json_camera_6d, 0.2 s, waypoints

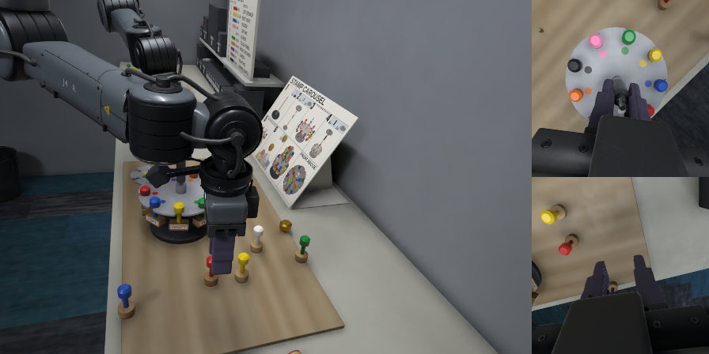R -69 119 536, -11 87 48, 20 49 -85, 34. L -183 -44 765, 16 95 28, -61 32 -72, 18. Base. Camera 537, 11 -87 -48
{"right": {"position": [-0.069, 0.119, 0.536], "rotation": [0.972, -0.001, 0.234, 0.205, 0.488, -0.848], "gripper": 0.034}, "left": {"position": [-0.183, -0.044, 0.765], "rotation": [0.773, 0.051, -0.632, -0.613, 0.316, -0.724], "gripper": 0.018}, "base": [0.000, 0.000, 0.000]}

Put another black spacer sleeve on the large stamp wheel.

{"right": {"position": [-0.069, 0.119, 0.536], "rotation": [0.972, -0.001, 0.234, 0.205, 0.489, -0.848], "gripper": 0.034}, "left": {"position": [-0.184, -0.038, 0.768], "rotation": [0.773, 0.051, -0.632, -0.613, 0.316, -0.724], "gripper": 0.036}, "base": [0.000, 0.000, 0.000]}
